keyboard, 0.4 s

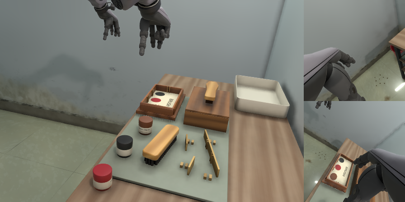R 6 194 815, 0 100 0, 39 0 92, 96, tips 15 -12 123, 26 105 124, 5 106 125, -11 40 66, -27 38 60. L -185 261 1301, 0 100 0, -39 0 -92, 96, tips 15 12 123, 26 -105 124, 5 -106 125, -16 -106 122, -40 -102 103. Base. Camera 479, 3 42 91, 100 -7 0

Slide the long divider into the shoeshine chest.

B -12 -17 2.2
